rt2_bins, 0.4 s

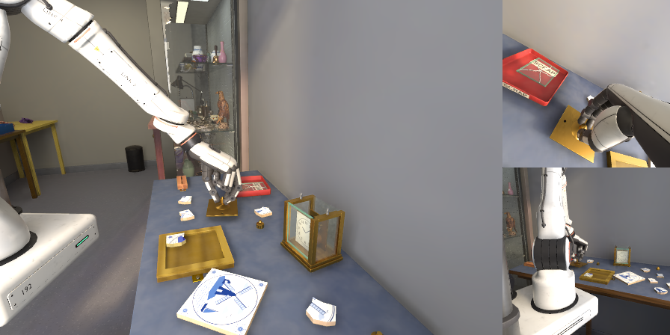R 500 341 55, 0 0 -100, 100 9 0, 8, tips 21 52 176, 34 80 178, 9 82 178, -15 60 80, -31 59 72. Base. Camera 627 -439 398, -4 95 -30, 100 4 -1

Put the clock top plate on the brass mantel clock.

0 128 128 132 128 128 128 255 127 126 129 128 128 128 128 128 128 128 128 128 128 128 128 128 128 128
